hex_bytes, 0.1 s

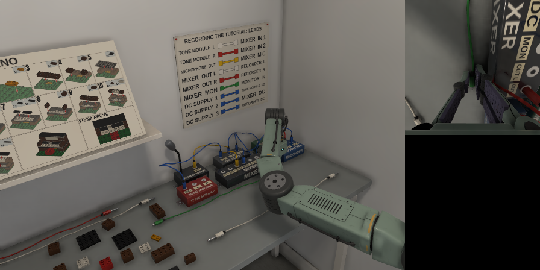R 252 686 1051, 6 99 10, -50 -6 86, 11. Base. Camera 706, -3 43 90, 100 8 0

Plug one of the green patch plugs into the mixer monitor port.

7F180776A800800800F30800800800
